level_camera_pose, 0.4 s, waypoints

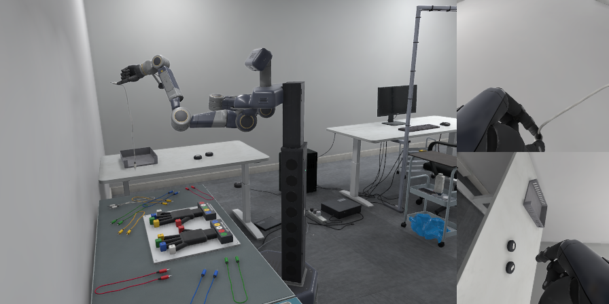R 76 377 2260, 3 77 64, -100 0 5, 72, tips 15 -12 123, 15 106 124, 6 43 74, -10 40 66, -21 39 60. L -540 58 1664, -86 34 -38, 41 0 -91, 0, tips 15 -37 123, 16 -59 125, 7 -45 64, -10 -43 57, -22 -42 52. Base. Camera 1451, -1 25 97, 100 4 0
R519594815503577564400500505072t500500500i500500500m500500500r500500500l500500500 L365515666414534462541500409000t500500500i500500500m500500500r500500500l500500500 B500500500

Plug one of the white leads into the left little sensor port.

Rl500499500 L365515666414534461541500409000t501494498i501507498l501500499
